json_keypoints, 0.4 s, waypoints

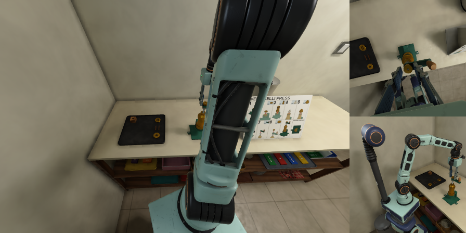R 417 -255 1093, 1 -1 -100, -31 -95 0, 38. Base. Head -22 45. Camera -5 105 1498, 66 -27 -71, -38 -93 0
{"arm": {"points": [416.1, -254.6, 1212.5, 426.3, -227.7, 1092.5, 408.5, -283.1, 1092.6]}, "base": [0.0, 0.0, 0.000], "head": [-0.385, 0.784]}

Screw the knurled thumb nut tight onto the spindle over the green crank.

{"arm": {"points": [416.3, -255.1, 1213.3, 407.7, -228.6, 1093.0, 427.6, -283.3, 1093.6]}, "base": [-0.7, -0.4, 0.000]}
